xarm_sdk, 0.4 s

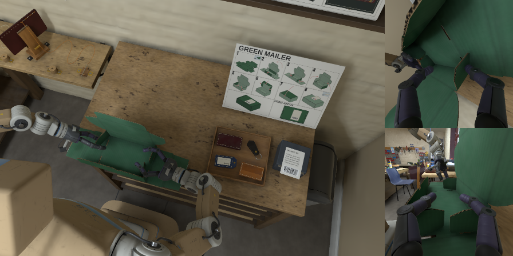R 365 -73 930, 16 99 -1, 99 -16 -1, 47, tips 0 -34 146, 0 30 146. L 378 119 911, 13 -76 -64, 52 60 -61, 64, tips 0 41 146, 0 -40 147. Base. Camera 69 -373 2073, 38 12 -92, 29 -96 0
right.set_servo_cartesian([364.7, -73.3, 930.1, -137.5, -89.2, 38.0])
right.set_gripper_position(317)
right.move_thumb(0.0, -33.6, 145.8)
right.move_index(0.0, 30.0, 146.1)
left.set_servo_cartesian([378.5, 119.2, 911.5, -136.3, 28.2, 163.3])
left.set_gripper_position(431)
left.move_thumb(0.0, 41.0, 145.7)
left.move_index(0.0, -39.6, 146.9)
base.move(0.0, 0.0, 0.0)

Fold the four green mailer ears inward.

right.set_servo_cartesian([361.3, -74.3, 921.8, -92.5, -88.8, -7.1])
right.set_gripper_position(342)
right.move_thumb(0.0, -33.8, 145.8)
right.move_index(0.0, 33.4, 146.3)
left.set_servo_cartesian([386.1, 61.5, 912.1, -137.0, 25.5, 168.5])
left.set_gripper_position(411)
left.move_thumb(0.0, 38.9, 146.7)
left.move_index(0.0, -39.3, 146.8)
base.move(0.0, -0.1, 0.0)
